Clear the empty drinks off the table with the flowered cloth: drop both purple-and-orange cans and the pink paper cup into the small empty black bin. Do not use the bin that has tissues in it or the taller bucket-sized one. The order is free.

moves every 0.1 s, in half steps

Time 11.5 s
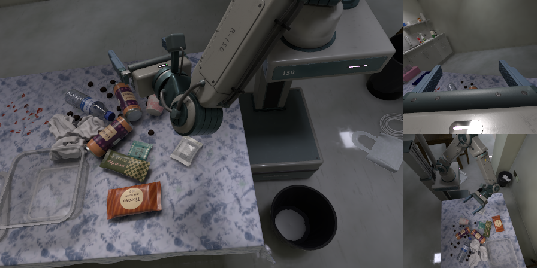C561 R459586353445507583582524552110e543522342

hold
R490506503498500499500
R476514504495498495500
R456530507491498488500
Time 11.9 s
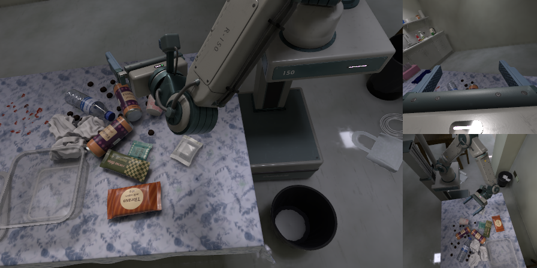C561 R456588353444510583582523552110e542522343

R439546510482496480464
R429558515477496475500
R432560518474496472500
R441562518471496470500
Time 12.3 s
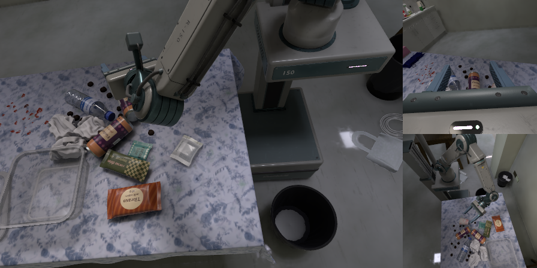C561 R442600356447533578585516551074e532524346

R448562516471496470500
R453564519472498472500
R458566519470498473500
R462570522470498471500
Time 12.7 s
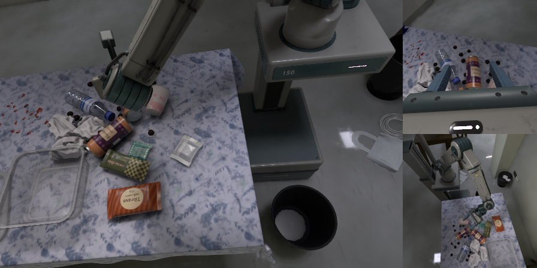C561 R433614360455558568587509549074e522525352

R467572523470500471500
R470578527472500472500
R473580530472500474500
R480572528478502479500
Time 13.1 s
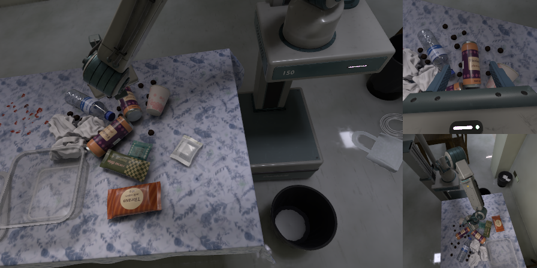C561 R427630366469578555588501548074e510529361

R487554522484502488500
R495534512492500494500
R500514506
hold
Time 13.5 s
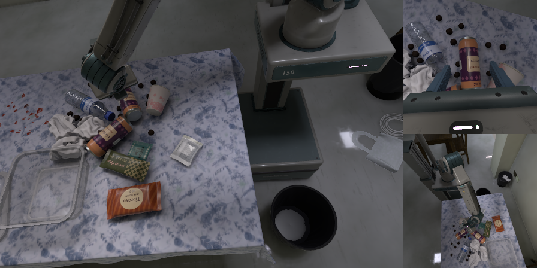C561 R426636368473581551588500547074e505532364

hold
R500500500500500500497
R496510507500500500496
R490526515500498500500
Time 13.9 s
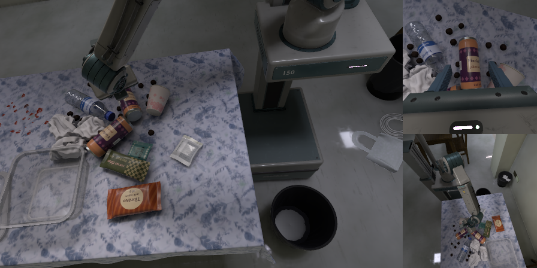C561 R425637369473581551588500547070e504532364

R482544527500496500497
R480558534498494501500
R479566537
R482564532500498500500
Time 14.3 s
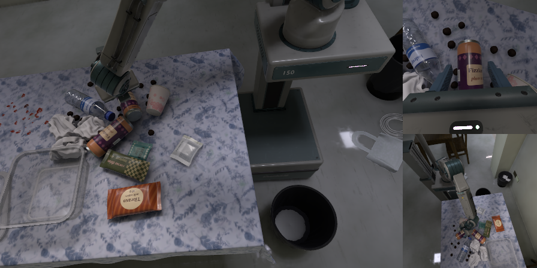C561 R421649375471582550587500550067e499538365

R487554522
R491540515
R493530512
R494524510
